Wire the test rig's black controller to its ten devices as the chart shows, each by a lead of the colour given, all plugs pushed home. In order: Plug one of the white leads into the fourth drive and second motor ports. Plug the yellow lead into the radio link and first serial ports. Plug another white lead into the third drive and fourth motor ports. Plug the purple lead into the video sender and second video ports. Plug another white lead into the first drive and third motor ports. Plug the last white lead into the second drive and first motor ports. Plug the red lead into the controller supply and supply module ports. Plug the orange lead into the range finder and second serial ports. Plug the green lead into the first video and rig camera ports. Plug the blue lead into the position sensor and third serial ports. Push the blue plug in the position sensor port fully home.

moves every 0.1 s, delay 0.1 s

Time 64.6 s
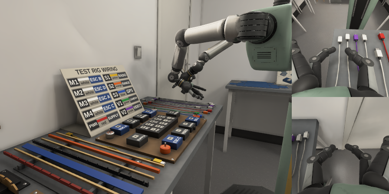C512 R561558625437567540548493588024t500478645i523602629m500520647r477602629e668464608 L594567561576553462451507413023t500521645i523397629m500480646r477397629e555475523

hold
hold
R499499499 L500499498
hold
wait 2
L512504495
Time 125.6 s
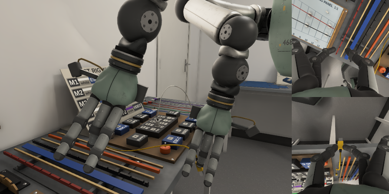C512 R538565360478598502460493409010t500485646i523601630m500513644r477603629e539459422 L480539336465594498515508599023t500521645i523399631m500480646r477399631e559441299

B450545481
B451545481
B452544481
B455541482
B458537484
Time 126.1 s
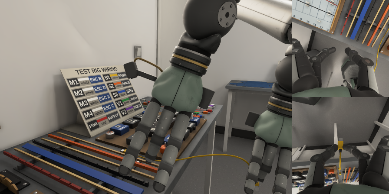C512 R567564344478598504453493412010t500485646i523601630m500513644r477603629e576459405 L508539325465594501522507597023t500521645i523399631m500480646r477399631e586441281

B463533486
B470527489
B476522491
B483515493
B491508496
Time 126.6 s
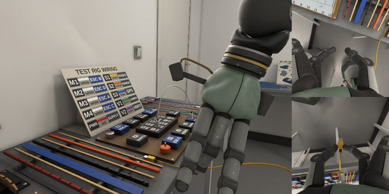C512 R582564336479598504450493414010t500485646i523601630m500513644r477603629e592459397 L522539319465594502526507596023t500521645i523399631m500480646r477399631e597441273

hold
hold
hold
hold
hold
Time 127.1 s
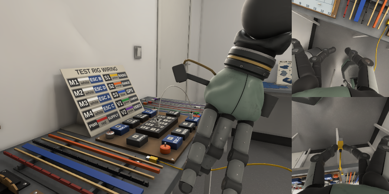C512 R583565336479598504449493414010t500485646i523602630m500513644r477603629e595459395 L522540319465594502527508596023t500521645i523399631m500480646r477399631e599441271

hold
hold
hold
hold
hold
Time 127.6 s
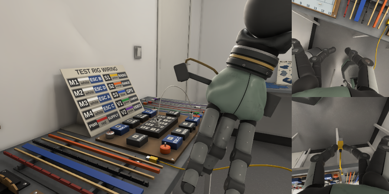C512 R583565335479598504449493414010t500485646i523602630m500513644r477603629e595459395 L523539319465594502527507596023t500521645i523399631m500480646r477399631e599441271

R506501498 L501501507501501502500
R512503495500500501500 L500503514501502504500
R516505493 L499505520502503506500
R518506492501500501500 L499506524502503507500e495512504
R520506491501500501500 L499507527503504508500e494517502
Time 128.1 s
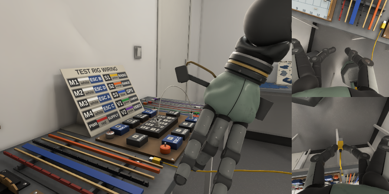C512 R588566333478597505450493414010t500485646i523602630m500513644r477603629e595461392 L522541325459591506529507595023t500521645i523399631m500480646r477399631e598442272

R521507491501500502500 L499508527503504508500e494517503
R520507493 L500508526503504509500
R518507497 L501509528503504510500
R515506504 L504511527504505510500
R513507509 L507512528505505510500
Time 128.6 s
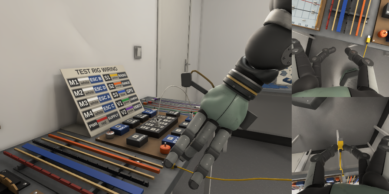C512 R598571329476597506450493414010t500485646i523602630m500513644r477603629e597464384 L521546340446583514535507593023t500521645i523399631m500480646r477399631e596449274

R511507513 L509513526505505511500
R510506514 L511514527505506512500
R508504513 L512515526506506512500
R507504510 L513515526506506512500
L512515524505506511500
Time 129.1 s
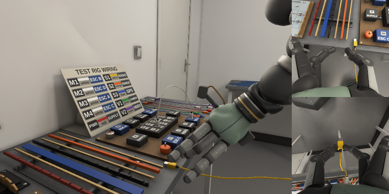C512 R603574335476597506450493414010t500485646i523602630m500513644r477603629e596467387 L526555355431567529544507589023t500521645i523399631m500480646r477399631e593460275

R502500502 L512516523505505510500
L511515519505504508500
L510515514503504506500
L508515509502503505500
L508516506
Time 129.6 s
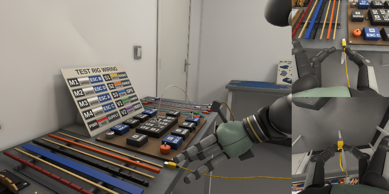C512 R603574336476597506450493414010t500485646i523602630m500513644r477603629e596467387 L531562364426556538550508586023t500521645i523399631m500480646r477399631e592467278

L507513504501501502500
L506510504
R501499501500500501500
hold
hold
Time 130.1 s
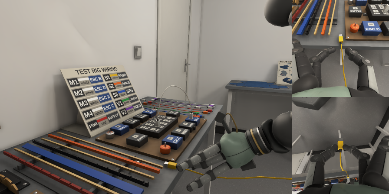C512 R603574336476597506450493414010t500485646i523602630m500513644r477603629e596467387 L533568366425553540551508586023t500521645i523399631m500480646r477399631e592472281

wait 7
R500500500
hold
hold
hold
R503499500 L495503504501498500500
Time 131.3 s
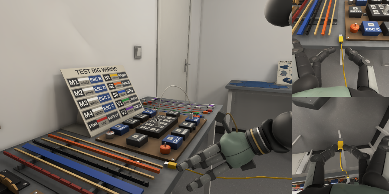C512 R603575336475597506450493414010t500485646i523602630m500513644r477603629e596467387 L533568366425553540551508586023t500521645i523399631m500480646r477399631e592472281

R505499499 L489506508501496500500
R506499499 L487507510500495500500
R505499499 L488506509500495500500
R504499499 L488506508500495501500
L490507507500496501500
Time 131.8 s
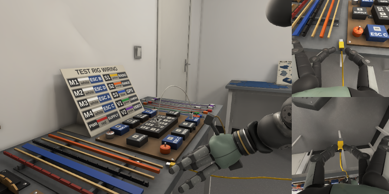C512 R605575335475597506450493414010t500485646i523602630m500513644r477603629e596467386 L527571369422553534544507590023t500521645i523399631m500480646r477399631e592477286

L492506506500497500500
L495507504
L498505502
L500504500
Lt500501500
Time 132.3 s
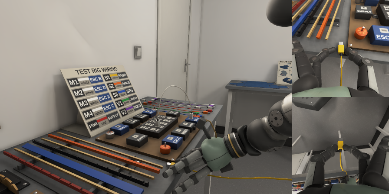C512 R605574335475597506450493414010t500485646i523602630m500513644r477603629e596467385 L523575371421553532541506591023t500521645i523399631m500480646r477399631e592482291

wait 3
Lt500502501
hold
hold
Lt500500501m500514496
Lt500491500m500516494
Lt500480495m500516493
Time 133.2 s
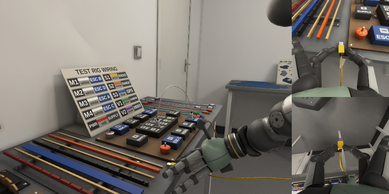C512 R605574335475597506450493414010t500485646i523602630m500513644r477603629e596467386 L523575371421552532541506591020t500521645i523399631m500483645r477399631e592483291

Lm500515492
hold
Lm500518491
L501502499t500486495
hold
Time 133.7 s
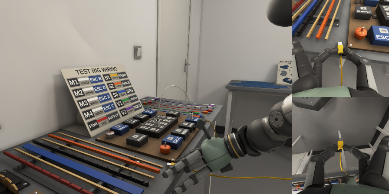C512 R605574335475597506450493414010t500485646i523602630m500513644r477603629e596467386 L523575372421552532541506591010t500515645i523399631m500488644r477399631e592483291

hold
R500497501 L502498499498500498500
R499495502 L502492498497500496500
R497492502 L503485498496500492500
R497491503e500490502 L504481497494499488500
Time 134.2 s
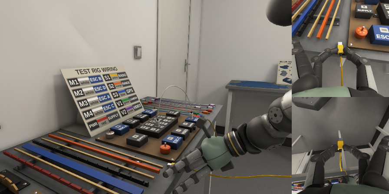C512 R605574335475597506450493414010t500485646i523602630m500513644r477603629e596467386 L524574371423555531541507591010t500516645i523399631m500488644r477399631e592481290

R496489504501498501500e499489505 L504478496491499483500
R494489505501497501500e500490504 L505478494489498479500
R492489505501497501500e501483503 L508479488490494478500
R492488506502496501500e502477502 L513481482492489479500
R492487506502496502500e502482502 L519484473494484482500
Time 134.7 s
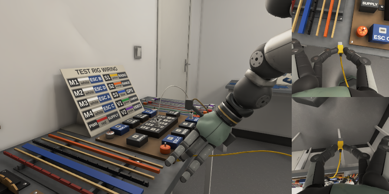C512 R601568337474596506453493412010t500485646i523602630m500513644r477603629e596460388 L527564367443580518539507592010t500515645i523399631m500488644r477399630e591471291

R493488506502496502500e500487507 L524488466496481484500
R492488506501496501500e500489508 L526490460497478486500
R492488505501495501500 L527491457498475487500
R490487506502495502500 L527491457499473487500e502484487
R488484506502495503500 L524490456500473486500e503476488
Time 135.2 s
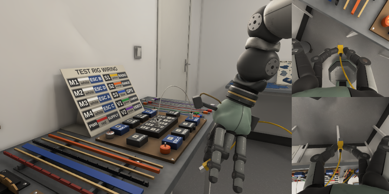C512 R596562340471596507461495408010t500485646i523602630m500513644r477603629e597452390 L539558348467594497505505600010t500515645i523399630m500488644r477399630e591466287

R483479506502493503500 L521485454502471485500e505471484
R477474506503491504500 L518483454504468485500e507473479
R471469504504489505500 L514482455506467485500e509476475
R466464502504488505500 L509480456508467485500e510485470
R462463500504487506500 L503478459510467487500e511489469
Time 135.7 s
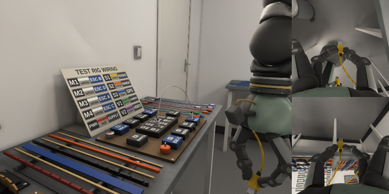C512 R583548343463593507478498403010t500485646i523602630m500513644r477603629e599439398 L550549321499600494447505585010t500515645i523399630m500488644r477399630e596450271

R460464497503487506500 L499477462511467488500e512494468
R460464494503488506500 L493474466512467490500e512500469
R460465491502488506500 L489473469513467491500e513498472
R461468489502489506500 L484471472514467493500e513499474
R462470488502490506500 L479469475515467495500e513504474
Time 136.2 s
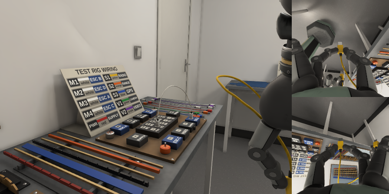C512 R563530340453588503499502400010t500485646i523602630m500513644r477603629e602431402 L548538304515597519411505544010t500515645i523399630m500488644r477399630e602448256

R469475489501491505500e500499500 L476469479515469497500e511508477
R476480492501493504500e499502501 L474470482514470498500e511509480
R487489497 L477474487512474499500
L482479491510480500500
L491487495506489500500
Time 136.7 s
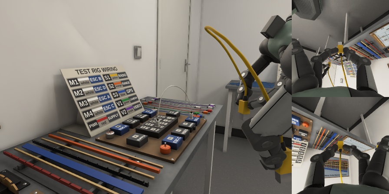C512 R547518335447585498512506401010t500485646i523602630m500513644r477603629e604429402 L534522293500587549401506489010t500515645i523399630m500488644r477399630e609451243

R502499501
hold
hold
hold
hold
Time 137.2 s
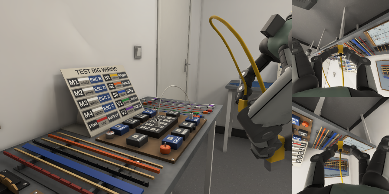C512 R547518335447585498512506401010t500485646i523602630m500513644r477603629e604428402 L532519291496584554402507480010t500515645i523399630m500488644r477399630e611452241

hold
hold
B504498495
B511494485
B520490474
B527486464
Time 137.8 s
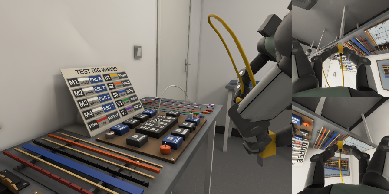C512 R545518340446584500509506401010t500485646i523602630m500513644r477603629e601429408 L528519297497584554402507483010t500515645i523398630m500488644r477398630e602452247

B534482455
R500500502 B539479447
R502499501499499500500 B543476441
B547474435
B549473432
